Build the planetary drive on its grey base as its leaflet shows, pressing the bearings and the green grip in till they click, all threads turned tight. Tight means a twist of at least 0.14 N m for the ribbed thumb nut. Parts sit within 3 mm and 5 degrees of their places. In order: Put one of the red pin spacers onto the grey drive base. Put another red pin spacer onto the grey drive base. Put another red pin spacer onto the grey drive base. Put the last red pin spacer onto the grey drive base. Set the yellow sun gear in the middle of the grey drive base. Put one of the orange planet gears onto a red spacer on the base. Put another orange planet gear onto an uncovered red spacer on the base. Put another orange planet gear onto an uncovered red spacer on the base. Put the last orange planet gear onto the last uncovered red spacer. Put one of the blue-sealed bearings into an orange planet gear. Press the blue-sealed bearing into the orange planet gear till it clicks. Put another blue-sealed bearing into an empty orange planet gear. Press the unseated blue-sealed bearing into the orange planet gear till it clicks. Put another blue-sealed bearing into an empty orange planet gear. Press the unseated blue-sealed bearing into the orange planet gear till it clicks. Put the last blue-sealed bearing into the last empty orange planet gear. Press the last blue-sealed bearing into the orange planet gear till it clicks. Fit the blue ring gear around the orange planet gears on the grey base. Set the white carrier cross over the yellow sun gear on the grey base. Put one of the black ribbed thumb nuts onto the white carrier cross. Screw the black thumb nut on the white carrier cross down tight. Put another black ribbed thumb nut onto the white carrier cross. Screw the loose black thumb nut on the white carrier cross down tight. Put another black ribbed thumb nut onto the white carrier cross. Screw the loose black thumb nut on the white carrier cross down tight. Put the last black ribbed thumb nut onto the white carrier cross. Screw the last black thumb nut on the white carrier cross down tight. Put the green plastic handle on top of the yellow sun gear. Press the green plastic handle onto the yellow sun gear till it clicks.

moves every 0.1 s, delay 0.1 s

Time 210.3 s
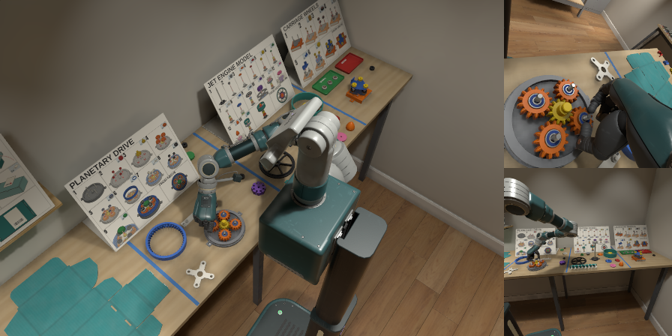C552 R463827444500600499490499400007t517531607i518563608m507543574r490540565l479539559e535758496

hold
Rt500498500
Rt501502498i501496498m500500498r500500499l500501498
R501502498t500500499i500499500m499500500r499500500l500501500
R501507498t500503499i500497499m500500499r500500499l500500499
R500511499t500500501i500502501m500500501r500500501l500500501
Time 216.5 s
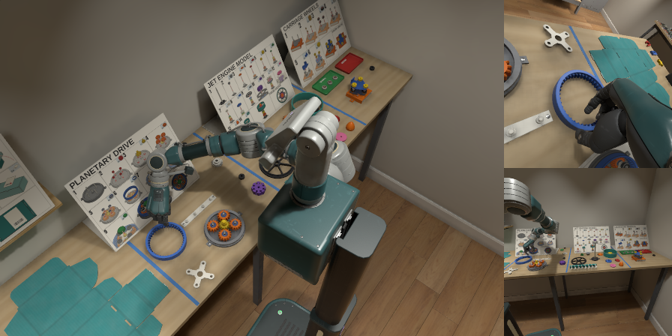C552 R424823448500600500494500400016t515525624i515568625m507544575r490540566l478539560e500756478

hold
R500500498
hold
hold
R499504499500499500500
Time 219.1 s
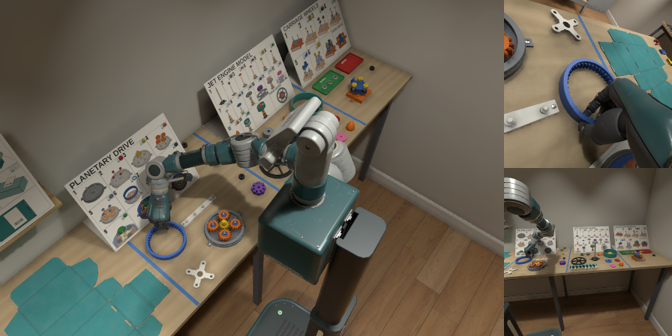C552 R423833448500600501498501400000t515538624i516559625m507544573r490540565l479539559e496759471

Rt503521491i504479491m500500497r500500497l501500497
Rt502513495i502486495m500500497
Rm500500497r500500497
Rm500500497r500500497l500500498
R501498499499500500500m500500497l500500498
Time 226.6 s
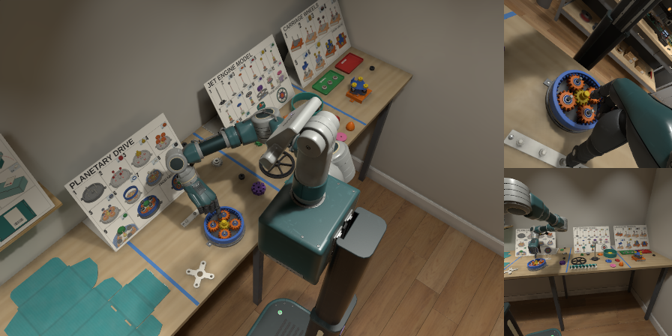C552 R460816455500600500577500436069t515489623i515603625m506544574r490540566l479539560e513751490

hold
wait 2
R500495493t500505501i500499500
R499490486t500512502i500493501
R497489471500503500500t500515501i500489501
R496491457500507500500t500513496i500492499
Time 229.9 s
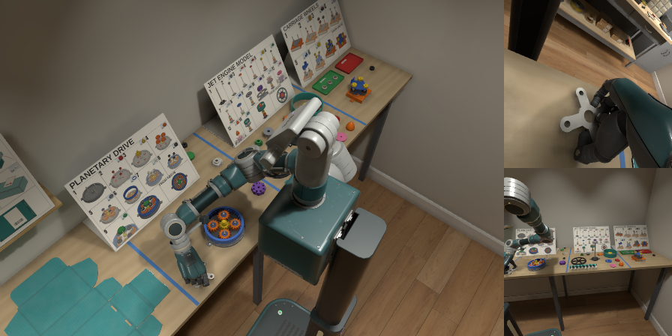C552 R454838400500600500554500416024t516519607i516574607m506544574r490540566l479539559e500769465

Rt500499500i500499500
Rt500501499i500496499m500500498r500501499l500500499
Rt500505498i501493498m500500497r500500497l500500497
Rt500507498m500500497l501500497
Ri501492498m500500497r500500497
Rt501507499m500500497r500500497l501501498
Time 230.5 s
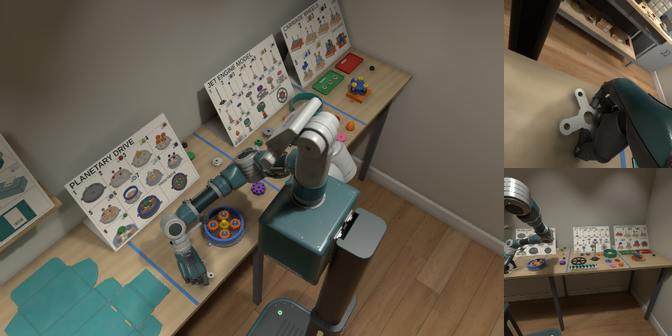C552 R454838400500600500554500416020t516522606i517569607m506544572r490540563l479539557e500769465

Ri501492498m500500497l500500498
Rt501507498m500500497r500500497l500500498
Rm500500497r500500497l500500498
R500500499
R500495499m500500497r499501498l500501498
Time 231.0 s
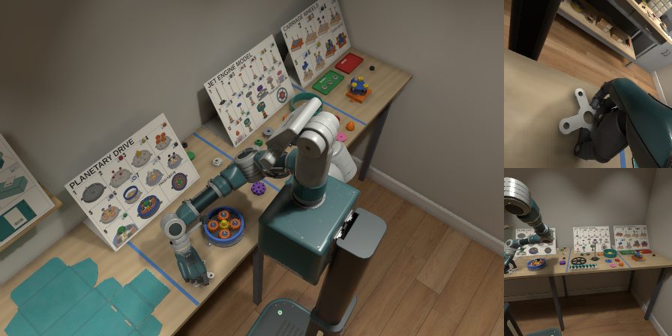C552 R454838400500600500554500416019t517523606i517569607m506544567r491540559l479540554e500769465

R500488499
R501478499
R502470499500502500500m500501498r500501499l500501499
R503465505500508500500
R506465514500515500500e515487529
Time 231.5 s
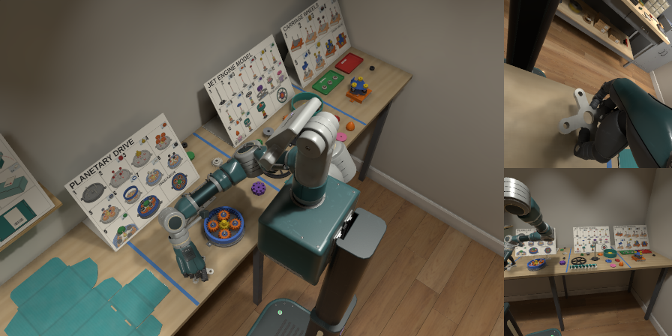C552 R454827400500600500551500414019t517523606i517570608m506545564r490541557l478541552e500767468

R513471528500527500500t500506498r500501499
R518478541500538500500
R523488549500543499500
R523495551500544499500
R523500550500543500500
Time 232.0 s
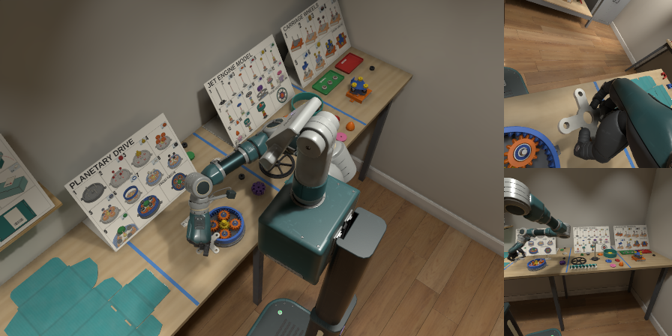C552 R462815420500600500493500400019t517523606i517570608m506545563r490542556l478542551e522762489

R521503549500542500500
R519507544500535500500
R517511537500525500500
R510514523500513500500
R504515510
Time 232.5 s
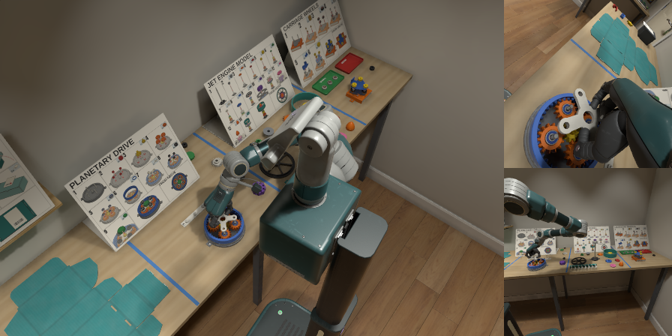C552 R472818443500600500438500422019t517523606i517570608m506545563r490542556l478542551e557756499

R501510501
hold
hold
hold
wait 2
R498502498500501500500e498498501
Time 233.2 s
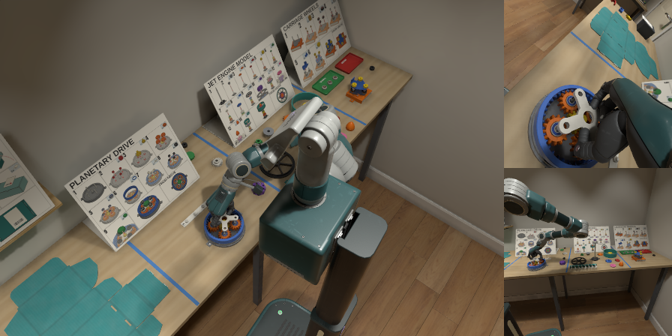C552 R473822446500600500435500424019t517523606i517570608m506545563r490542556l478542551e559756499

R497504498499501500500
R498503498
hold
hold
R501500499500500501500
R501501499
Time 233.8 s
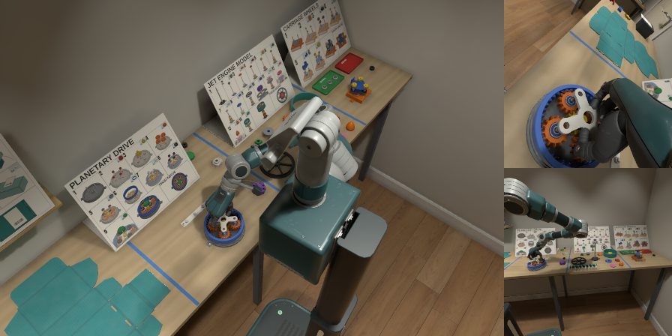C552 R473823445500600499435499424019t517523606i517570608m506545563r490542556l478542551e558756499

R501502499500500501500
R501503498
R501504498t499506498i502491496r500501499
R500505498
R500506499
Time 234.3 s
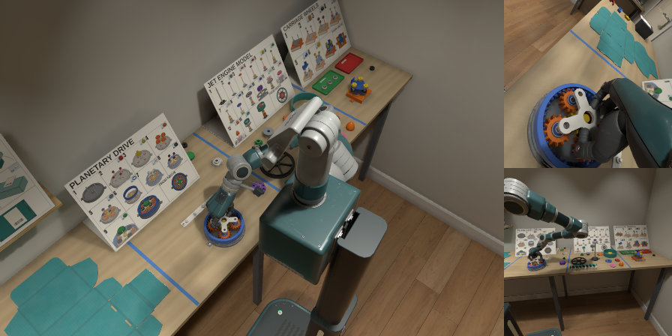C552 R473825445498600499435498424019t517523606i517570608m506545563r490542556l478542551e559756498

R500507499
R500507498
R501506499
R501503499
hold
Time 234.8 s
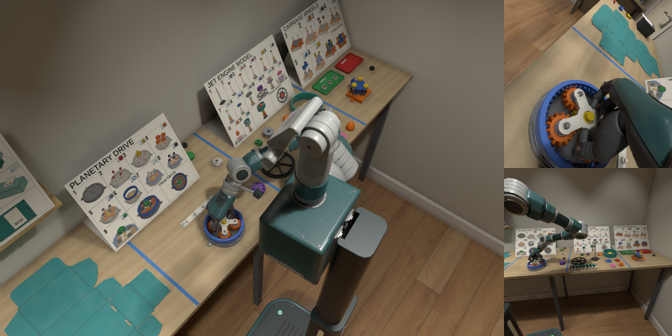C552 R473828445498600499435498424019t517523606i518569607m506545563r490543556l478542551e559758498

R500500498500499500500
hold
hold
Rt500505499i501493498
Rt500502500i500498500
Rt500499500i500501500
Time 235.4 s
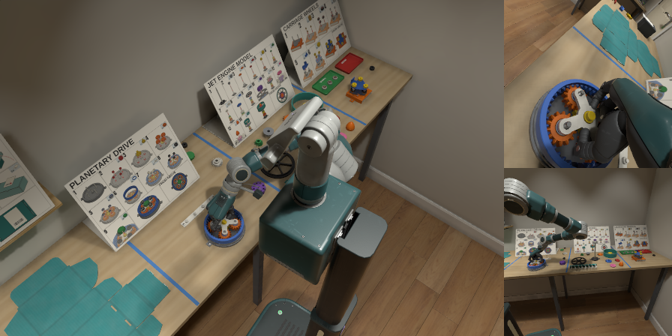C552 R473829446498600498435498424019t517523606i518569607m506545563r490543556l478542551e558758497

Rt500499500
Rt499498499i500501499
Rt499497500i500502500
Rt498496500i500504500
Rt498496500
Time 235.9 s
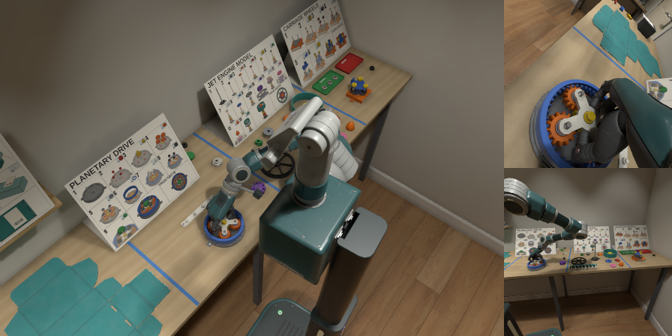C552 R473829445498600498435498424024t516520607i517572607m506545563r490543556l478542551e558758497

Rt500498500m500500502r500499501l500499501
Rt501500500i499501500m500499505r500499502l500499504
R501499499m500498507r500499505l500499503
R501494499m500499507r500499504l501499506
R500487499m500500506r500499507
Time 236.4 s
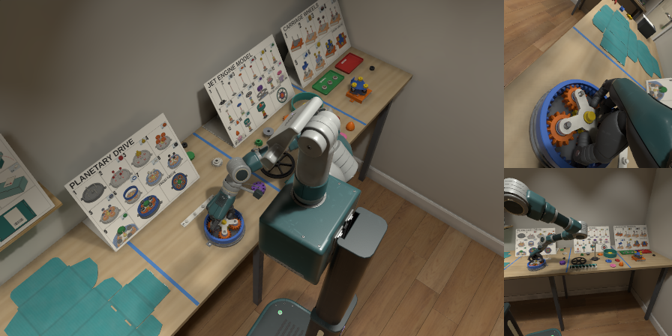C552 R473828445498600498435498424027t516518607i516575608m506543569r490542559l478540554e558758497

R500479499501500499500r500499505l501499504
R500474498r500499504l500500502
R500476498501500499500m500500501l500500501
R500483498501500499500r500500501
R500492499
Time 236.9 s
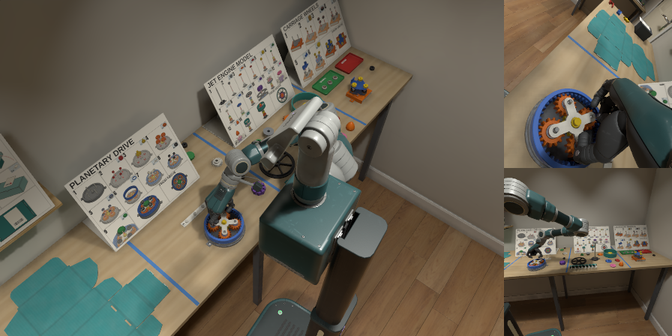C552 R473817445500600500435499424027t516518607i516575608m506544574r490540565l479539559e559754499

R500497499
hold
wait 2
Rt501499504i500504506m500500505
Rt502491512i501513514m499504522
Rt501481516i502523516m498527543
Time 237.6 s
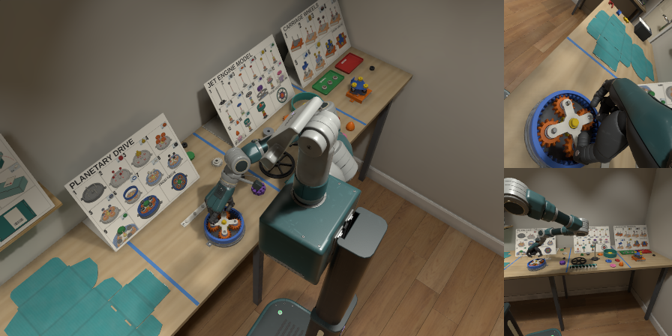C552 R473816445500600500435500424029t516517609i516578611m506543577r490540566l479539559e559753500

Rt499474512i504524510m499552545
Rt499479505i506513504m500556528
Rt499489500i506506499m502537507
Rt499496499m502518500
hold
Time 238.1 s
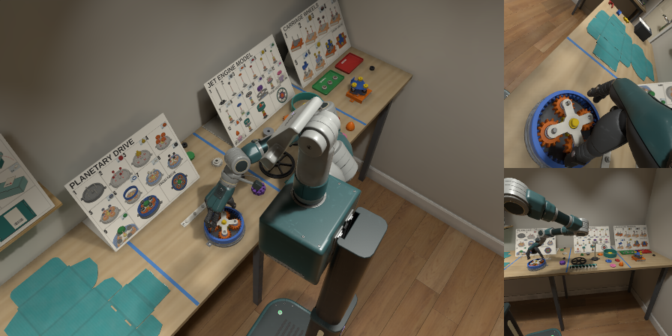C552 R473816445500600500435500424096t516489623i523602625m506602625r490540566l479539559e559753500

hold
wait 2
R500495504500501500500t499507502i500500499m500497500
R500490513500502500500t499513502i500494500m500491500
R501489528500507500500t500515501i500492500m500488500
R501491542500513501500t500511500m500489500
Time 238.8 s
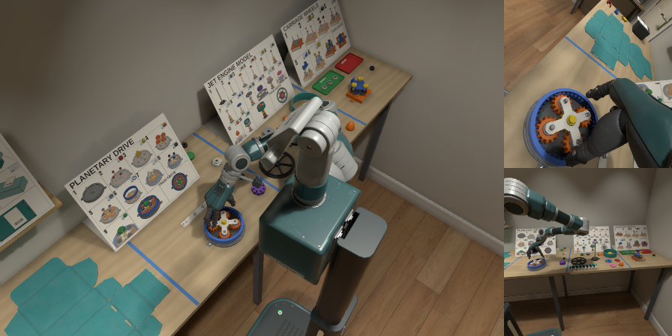C552 R473814448500600500434500425092t515494625i523599626m507603626r490540566l479539559e560752500

R501494554500521502500t500508499i500493499m500488500
R501497560500528502500t500503500i500493500m500495500
R500499562501531502500t500503500i500497500m500495500
R498499562501532502500t500501500i500502500m499500500
R495500561501532502500t500508500i500499500m500496500
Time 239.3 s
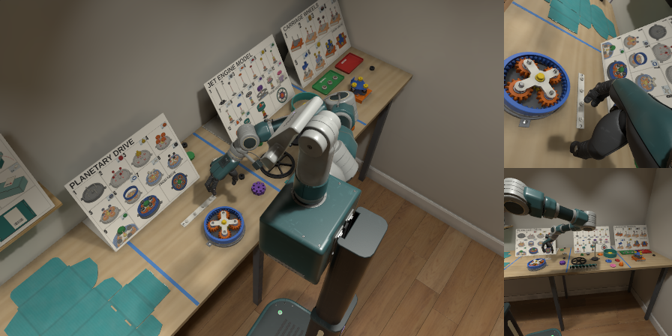C552 R473811478497600500410497457067t515506625i523587626m507589626r490540566l479539559e573743501

R491499561501531502500t500501500i500500499m500498500
R484500560502531501500i500497500m500498500e492502502
R477500557502531501500
R468499552502531501500
R461500548503532501500
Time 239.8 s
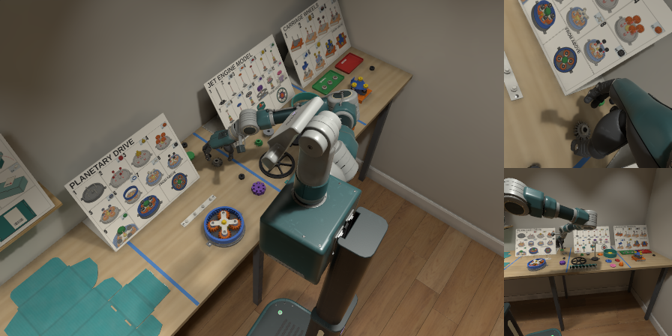C552 R467811511495600504401495514063t515509625i523587626m506586626r490540566l479539559e572743502

R454503543503531501500
R453509538503529501500
R460520529503521501500
R471529520502512500500
R485528509502505500500
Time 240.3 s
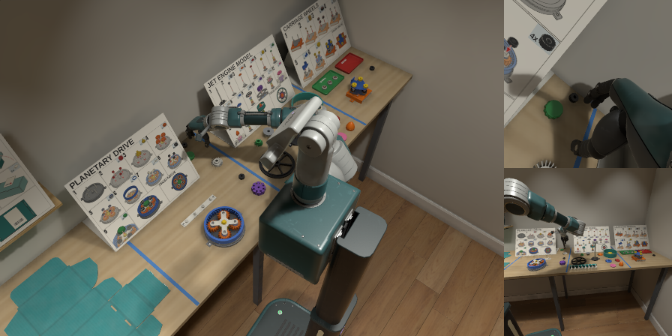C552 R445816534497600508421492561063t515508625i523586626m506586626r490540566l479539559e547756499

R495520501
R500511497
hold
hold
hold
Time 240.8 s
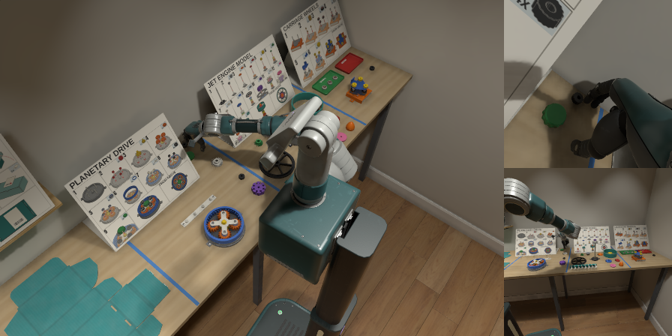C552 R442825537497599510424491565063t515508625i523586626m506586626r490540566l479539559e540761495

hold
hold
R496503500
R492508501
R492512501
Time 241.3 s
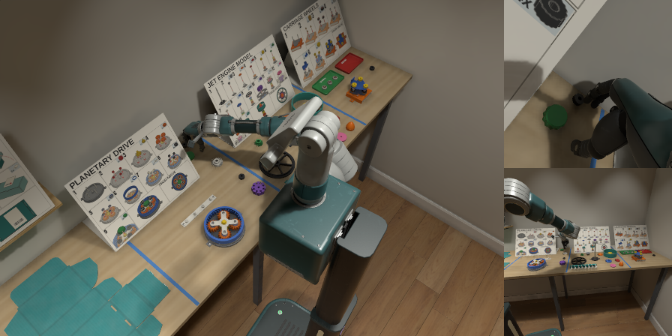C552 R441826537497599510424491565063t515508625i523586626m506586626r490540566l479539559e539761495

R495512500
R498510500
R500507499
R504506498
R509505498i501499500e506498502
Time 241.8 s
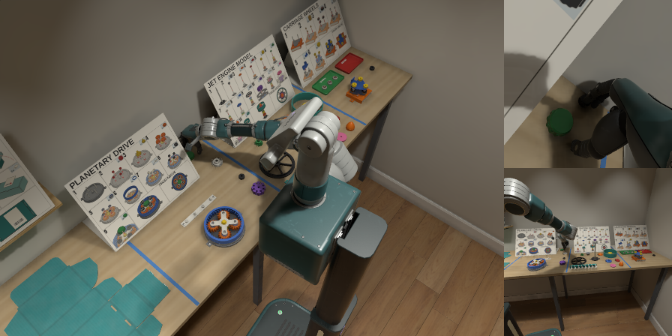C552 R438831538496599510424490565063t515508625i523586626m506586626r490540566l479539559e535763493

R513504498
R517504498i500496500
R519504497
R519504497i499495500
R518504497
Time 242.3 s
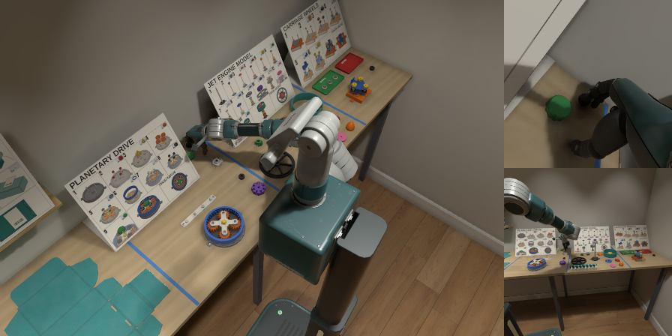C552 R443831538496599511424490564064t515508625i524588625m506586626r490540566l479539559e541762494

R517504497i499495500
R515504497
R512503497t500502500i500498501m500497500
R508498497t500507500i500499501m500491500
R503494498t500511500m500488500
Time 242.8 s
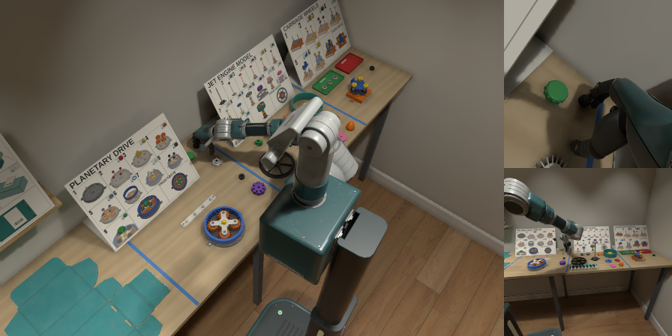C552 R451831537496599511424490564062t515509625i524586625m506585626r490540566l479539559e548762495

R497490502498498499500t500511500i500501500m500493500
R491487505496496498500t500505499i500495499m500498499
R487489507495494498500t501514497i499488499m500494498r500500497l500500498
R485493507494493498500t502523494i499482498m500488496
R487496506496494498500t500499501i500499501m500498501r500500501l500500501
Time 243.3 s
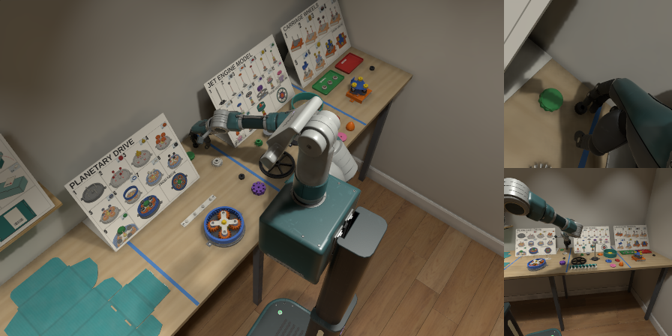C552 R448827539498600505421495561041t515522624i523581625m506575625r490540565l479539559e545758497

R490496504498496499500t499491502i501500501
R495497501499498499500i501501501
R499498500
hold
hold
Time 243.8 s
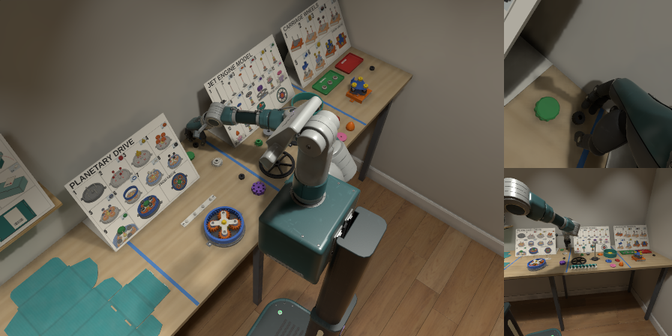C552 R443826542500600500417500556037t515521624i524573626m506573626r490540566l478539560e538757497

R499503499500502500500
R498508500500503500500
R498512501500503500500
R499514501500503500500
R500512499
R501507498
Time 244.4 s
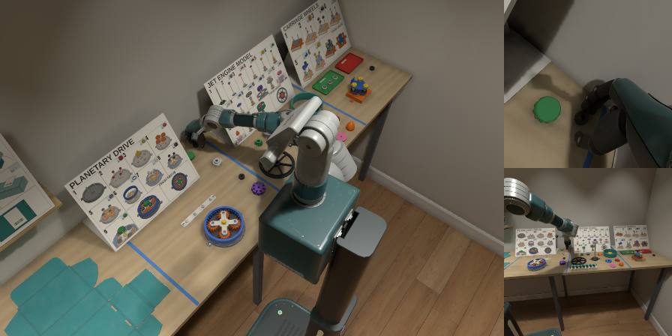C552 R442831543500600500419501559037t515521624i524573626m506573626r490540566l478539560e534759495

R501503498
hold
hold
Rt500503500i500496500m500497500
Rt500508500i500491500m500491500
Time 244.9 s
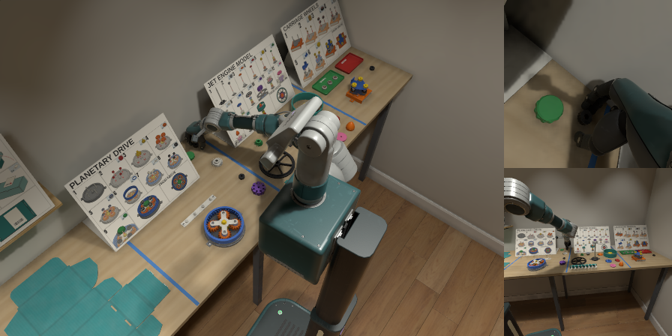C552 R442832543500600500420500560037t515521624i524573626m506572625r490540566l478539560e534759495

Rt500504500i500495500m500497500
R501501498500500500500t500506499i499496499m500497499r500500499l501500499
Rt501511497i499493498m500495498r500500497l501500497
Rt502517496i499491498m500491497
Ri499492498r500500497
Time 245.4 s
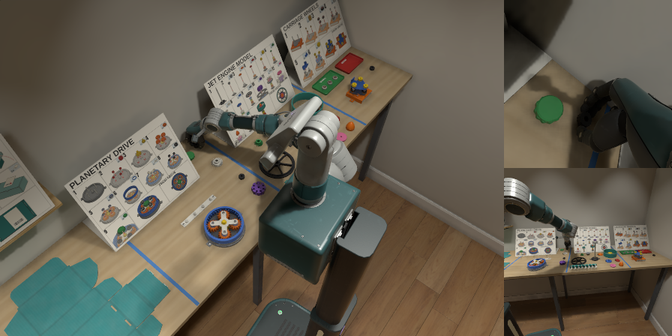C552 R442833543500600500420500560022t515530623i523567625m506566625r490540565l479539559e534760494

Rt501512497i499492498r500500497l500500498
Rt501512496i499491497m500494498l500500498
Rt501513496i499490498r500500497l500500498
Rr500500497l501501498
R501499498
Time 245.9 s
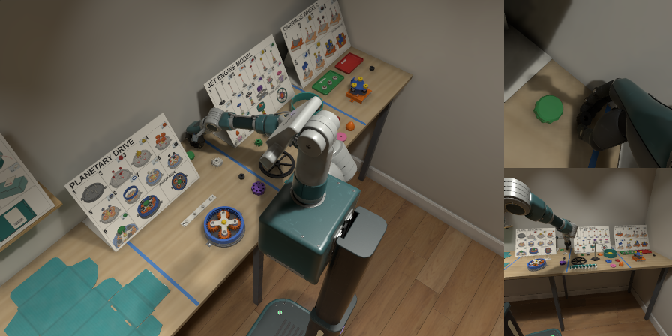C552 R442833543500600500420500560017t515532623i524565625m506563624r491540560l479540555e534760494

R501495498r499501497l500501498
R501489498
R501479498t501508498i499494498m500497499l500500498e505490507
R501471497r500501499l500501498
R505464490500496500500
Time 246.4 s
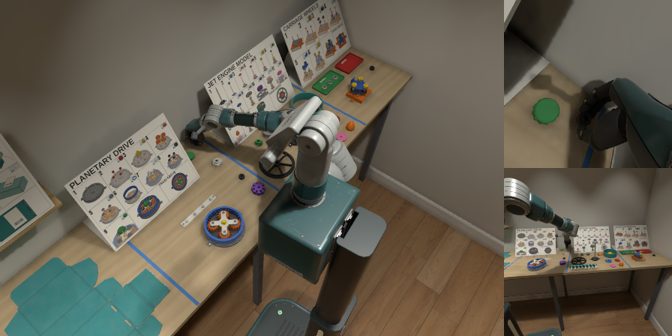C552 R443827543500600500420500560018t515531624i524565625m506563624r490541557l479541552e536758496

R510463481500489500500r500502499
R519469466500476500500t502510497
R526479453500464500500t502512497i499493498m500496499
R530488447500456500500t502514496i498492498m500495499
R530494445499453500500m499494498
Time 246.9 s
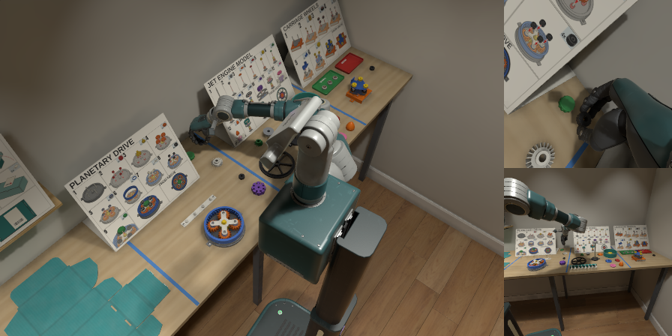C552 R451812527500600501403500523018t515532624i524565625m506564625r490543556l478542551e552750501

R529498445499452499500t502515496i498490498m499493498
R529499445499452500500i499490497
R528499444499452500500
R527500443499452500500e501501500
R524500442498452500500e492503500
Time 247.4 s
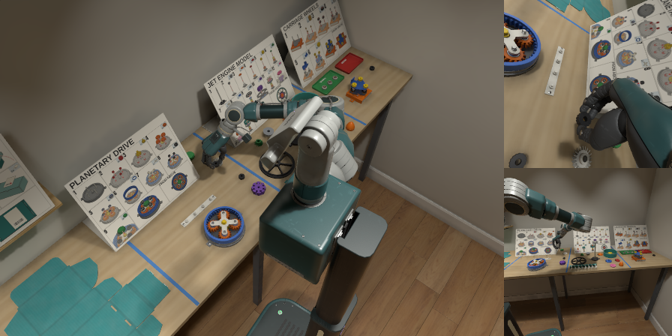C552 R467811498500600502420501440017t515532624i524564625m506562625r490543556l478542551e563748502

R520500441498452500500e485507499
R513500439499452500500e475511497
R506500439500452499500e464513496
R494500439500453499500
R483501441499455499500
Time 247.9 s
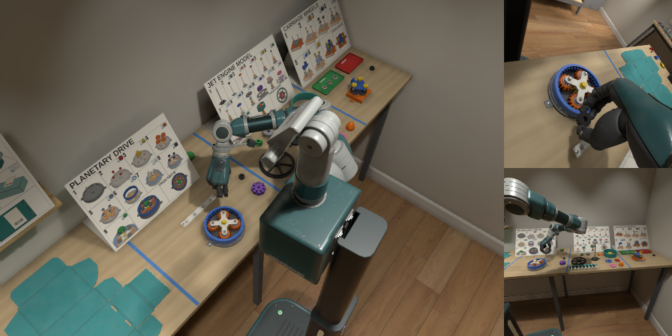C552 R474811467500600501495501400017t515531624i524564625m506562625r490543556l478542551e553752501

R477504446499465499500
R477509454500477500500
R485513470500488500500
R493514486t502514495m500496498
R499510495t502512496i498492498m501497499
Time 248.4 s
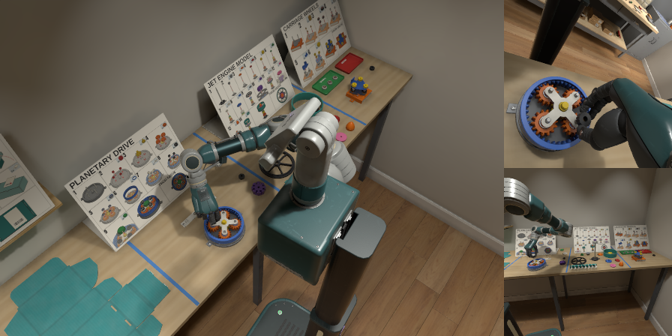C552 R464816445501600500541500409017t515532624i524564625m506562625r490543556l478542551e526760492

Rt502511497i498493498m501498499
hold
Rm500497499
Ri499493498
R500501499499500501500
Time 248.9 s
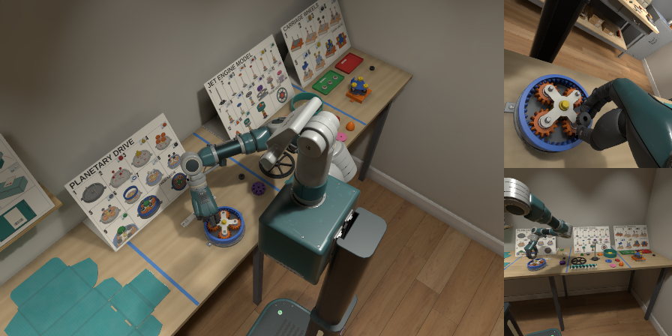C552 R464817445500600500541500409018t515531624i523565625m506563625r490543556l478542551e525761491

R500503498498500502500
R500503498498500502500
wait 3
R501500499
hold
R501501499
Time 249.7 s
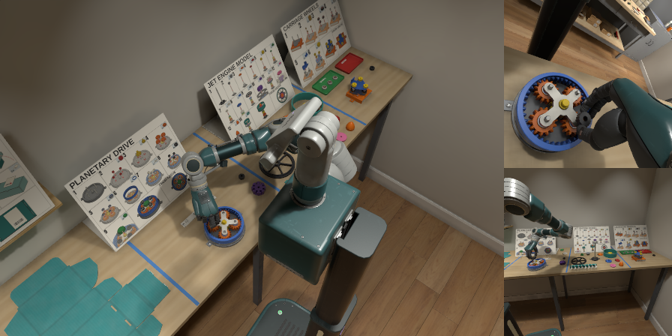C552 R463819444498600498541499409018t515531624i523565625m506563625r490543556l478542551e526762491

R501503499
R501504499
R500503498
R500502499
Ri499492498
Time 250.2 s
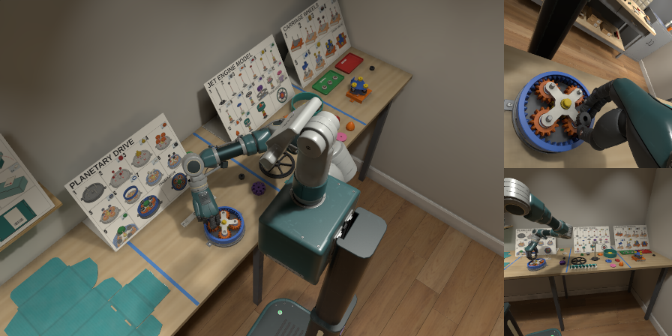C552 R464820444498600498541499409018t515532624i523565625m506564625r490543556l478542551e526762490

Rt501510497
Rt502512496i499491498m500495498
R500500499501501500500t502516494i499489497m500493497
R501500499501508500500t503525490i498485495m499489495
R501500499500519500500i498484495e517499506
R502500499500533500500t504523491
R502500498500544500500t504520493i497486496m500491497
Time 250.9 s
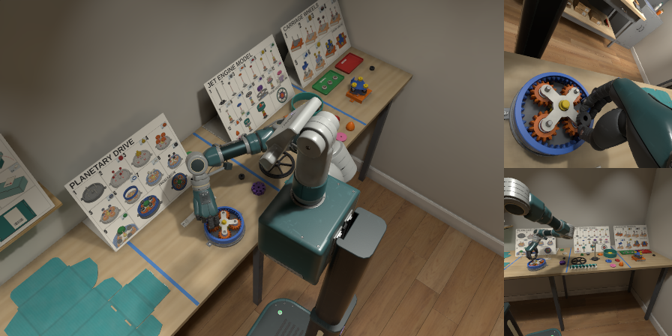C552 R463820444498600499522499403015t514533623i525565625m506562624r490543556l478542551e530762492

R502500498500549501500t505523491i497485495m500490496
R502500498501550501500t506526490i497484495m500489496
R502500497500550500500
R502500496500549500500m500490496e537512492
R502500496500549500500t506525490i497485495e536529478
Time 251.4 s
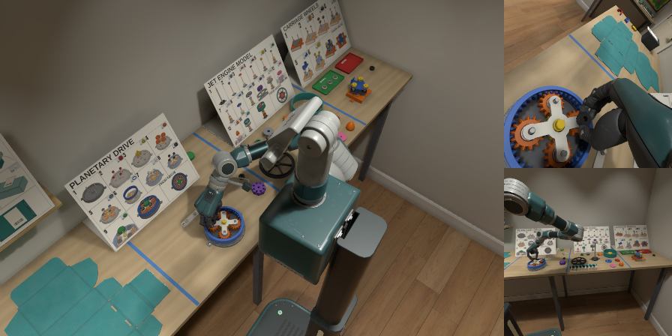C552 R464820445498600501438499422015t514533624i524564626m506562625r490543556l478542551e551763495

R502500496500550500500t506523491i497486495m500491496e531536469
R501500496501550500500t507522492i497487496m500492497e522537465
R501500496501549500500t505517495i498490497m500494498
R501500497500541501500t502507498i500496499m500498499
R500500497500528501500t499500500i501500500m500501500
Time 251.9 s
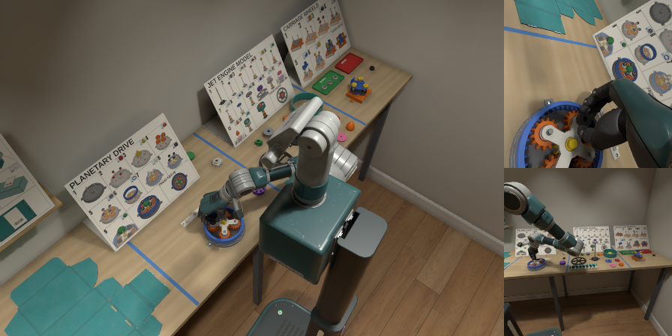C552 R465820445499600503400499492016t514532624i524564626m506562625r490543556l478542551e564780479

R500500497501508500500t500499500i500501500
R500500498501489499500t500499500i500502500m500501500
R500501499501471499500t501498500i500503500m500502500
R500501498500459500500t501495500i500505500m500505500r500500501l500500501
R500500499500454500500t501494500m500507500r500500503l500498504
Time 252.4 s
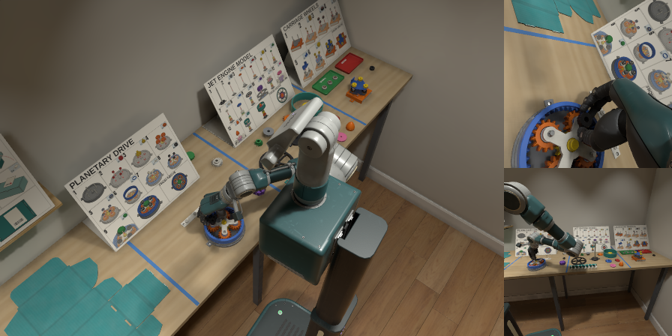C552 R465821444499600503401499486022t513529624i524567626m506565625r490543556l478542551e564781478

R500499501500453500500t501495500m500505500r500499503l500499503
R499499501499453500500t501497500m500502500r500498507l501498505
R499498500499454500500r500499504l500500503
R499498499499463500500r500500504l500500503
R499499498499474500500r500500502l500500502
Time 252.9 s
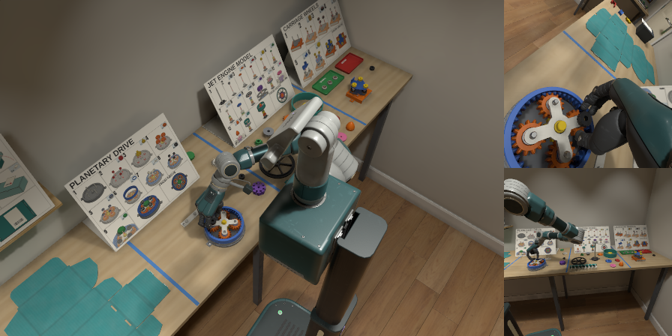C552 R464820445497600501444500417032t514523624i524571626m506571625r490541563l478540556e554766493

R500500498500486500500r500500502
R501499498500495500500t501500500
Rr500500502l501500501
R500500499500500500500r500499501
Rr500499501
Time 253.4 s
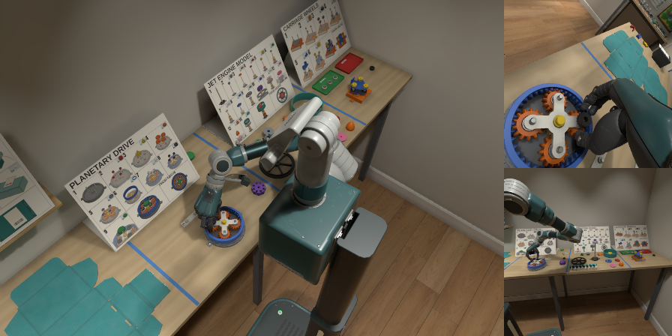C552 R464820445497600500460499408033t515523624i524571626m506571625r490541565l479540559e549765493

Rl500499501
R498499495500500499500
R496498491500500497500
R499499487
R505500484
